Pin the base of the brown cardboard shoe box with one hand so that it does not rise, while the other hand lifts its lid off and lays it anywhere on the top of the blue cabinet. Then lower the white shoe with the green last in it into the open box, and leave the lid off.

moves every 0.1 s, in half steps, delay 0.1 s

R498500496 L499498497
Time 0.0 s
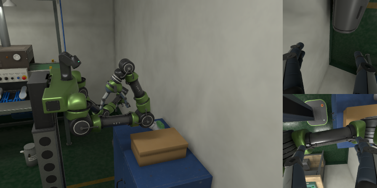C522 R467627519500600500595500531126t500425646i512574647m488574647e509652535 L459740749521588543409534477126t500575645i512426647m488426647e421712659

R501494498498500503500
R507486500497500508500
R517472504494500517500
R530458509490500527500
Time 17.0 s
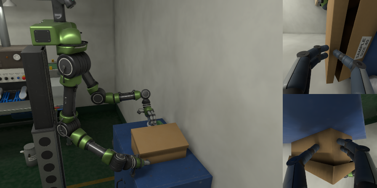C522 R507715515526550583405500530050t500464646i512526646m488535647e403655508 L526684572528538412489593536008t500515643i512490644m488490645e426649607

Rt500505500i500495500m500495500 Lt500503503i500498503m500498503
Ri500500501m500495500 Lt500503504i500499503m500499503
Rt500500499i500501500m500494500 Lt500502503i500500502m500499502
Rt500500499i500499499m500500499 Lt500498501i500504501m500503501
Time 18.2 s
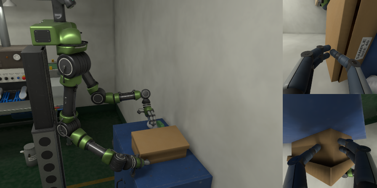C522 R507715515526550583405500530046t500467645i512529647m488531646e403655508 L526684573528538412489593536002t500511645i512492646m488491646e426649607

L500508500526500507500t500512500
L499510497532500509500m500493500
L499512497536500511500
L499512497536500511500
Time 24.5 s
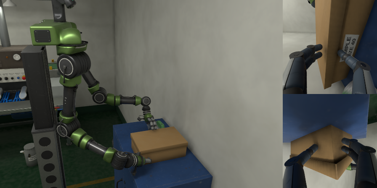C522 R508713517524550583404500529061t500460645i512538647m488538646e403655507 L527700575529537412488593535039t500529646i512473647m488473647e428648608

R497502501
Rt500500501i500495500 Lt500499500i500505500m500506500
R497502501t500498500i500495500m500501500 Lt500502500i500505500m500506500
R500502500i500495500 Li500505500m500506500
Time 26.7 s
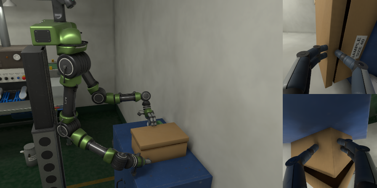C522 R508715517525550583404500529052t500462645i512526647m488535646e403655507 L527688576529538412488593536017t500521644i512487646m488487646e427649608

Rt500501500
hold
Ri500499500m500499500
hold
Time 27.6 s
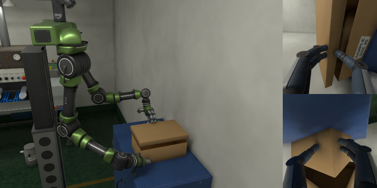C522 R508715517524550583404500529052t500463645i512530647m488534646e403655506 L526684576529538412488593536017t500521644i512487646m488487646e426649608

L429490552500484500500
L422490552500476500500
L414492545500468500500
L414494538500462500500
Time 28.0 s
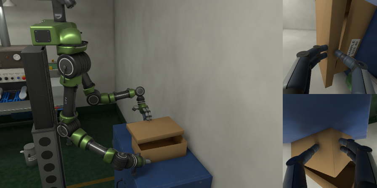C522 R508715517524550583404500529052t500464645i512531647m488534646e403655507 L517683584536538415485592535017t500521644i512487646m488487646e415653609

L414496530500458500500
L413498528500456500500
L414498526498456499500
L414498526498454499500
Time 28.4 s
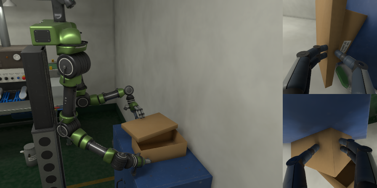C522 R508715517524550583404500529052t500464645i512531647m488534646e403655506 L504682590553539425478592532017t500521644i512487646m488487646e395657605

L414498526498454499500
L416500524500454500500
L418500524500456500500
L422500521500456500500
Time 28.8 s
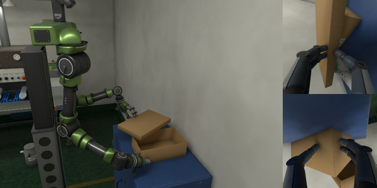C522 R508715517524550583404500529052t500464645i512531647m488534646e403655506 L491682594570539441470592525017t500521644i512487646m488487646e375656600

L427502517498454499500
L433502512498454499500
L440504509499454497500
L445504508501454498500
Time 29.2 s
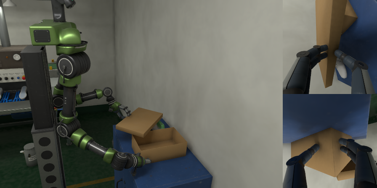C522 R508715517524550583404500529052t500464645i512531647m488534646e403655506 L480683598583539460465592517017t500521644i512487646m488487646e357652595

L448506507500454500500
L449506505500456500500
L452506505498456499500
L454506506499458497500
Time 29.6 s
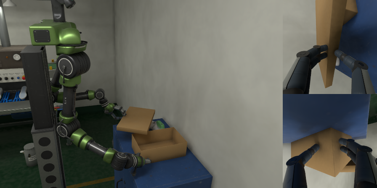C522 R508715517524550583404500529052t500464645i512531647m488534646e403655506 L472684599590539482462592508017t500521644i512487646m488487646e342646599

L456506505499458497500t500478491i500513495
L456506505501460498500
L459506505501460498500
L461508506500462500500
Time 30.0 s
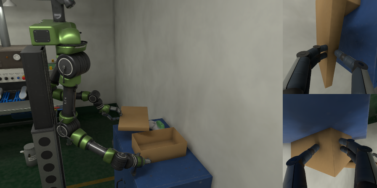C522 R508715517525550583404500529052t500464645i512531647m488534646e403655506 L465685600592539503461592499017t500521644i512487646m488487647e335641611

L466516504498466499500
L471530505498470499500
L479552503500478500500
L486572500500486500500
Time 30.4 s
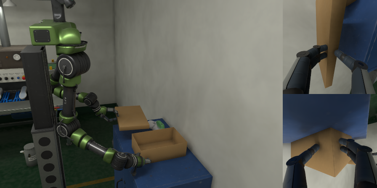C522 R508715517525550583404500529052t500464645i512531647m488534646e403655506 L459688601590539520462592491017t500520644i512487646m488487647e337639626

L493590500500492500500
L496600500499496502500
L498598499
L498590499
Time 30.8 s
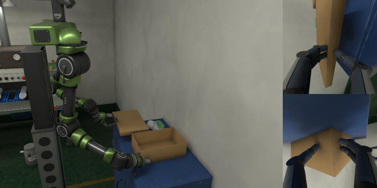C522 R508715517525550583404500529052t500464645i512531647m488534646e403655506 L457700602588539526463592489017t500520644i512487646m488487647e341641629

L498576499500500504500
L500562500
L500546500500500504500
L500534500498500503500
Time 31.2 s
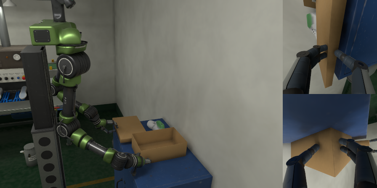C522 R508715517525550583404500529052t500464645i512531647m488534646e403655506 L457714602588540526461592488017t500520644i512487646m488487647e344643627

L500522500498498503500
L500516500
L498512499501498503500
L498510499
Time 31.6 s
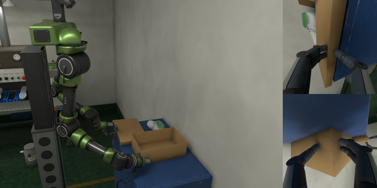C522 R508715517525550583404500529052t500464645i512531647m488534646e403655506 L457718602587542526460591487017t500520644i512487646m488487647e345645625

L498506499499498502500
hold
L500502500
hold
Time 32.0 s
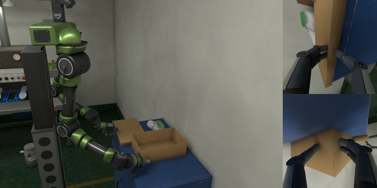C522 R508715517525550583404500529052t500464645i512531647m488534646e403655506 L457720602586543527459590487016t500521644i512487646m488487646e346645625

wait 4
L501502498
R501500498 Lt500478490i500512496
hold
hold
hold
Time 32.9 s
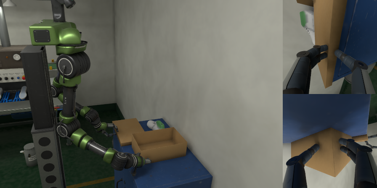C522 R508715517525550583404500529052t500464645i512531647m488534646e403655506 L458720602586542527460591487016t500521644i512487646m488487646e347645625

R498500496 L498498499500500504500t500483493i500509497m500512496
R497500491t500497500i500504500m500503500 L497494498497500508500t500494498i500503499m500504499
R492496479t500492500i500511500m500508500 L495488497495500516500t500501500i500499500m500499500
R489492465t500489500i500515500m500512500 L491482496494500520500t500502500i500498500m500498500
R487484446498500496500t500491500 L484474495494500520500t500503500i500496500m500496500
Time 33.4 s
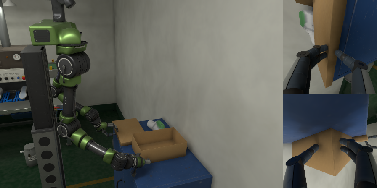C522 R508715516525550583404500529057t500461645i512534647m488537646e404655507 L457719602585546527457589486018t500522644i512487646m488487646e346645624

R490474427495500492500 L475468494495500518500t500508500i500488500m500488500
R502460411491502487500m500503500 L465464492496498514500t500517501i500480501m500479500
R515450403489504484500 L456462491497496512500t500524501i500474501m500474500
R529444402489510484500t500499500i500501500 L458462495496494517500t500517501m500479500
